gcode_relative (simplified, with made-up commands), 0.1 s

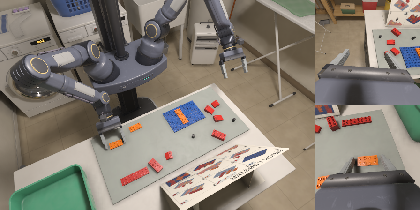R 443 -251 876, 73 -9 -68, -12 -99 0, 79. L 458 450 1004, 75 -13 -64, -18 -98 0, 110. Base. Camera 909 -254 1748, -52 27 -81, 49 87 -2

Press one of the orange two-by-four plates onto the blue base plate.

T1 G91 G1 X0.1 Y0.4 Z0.1 A0.0 B0.0 C0.0 S39.0
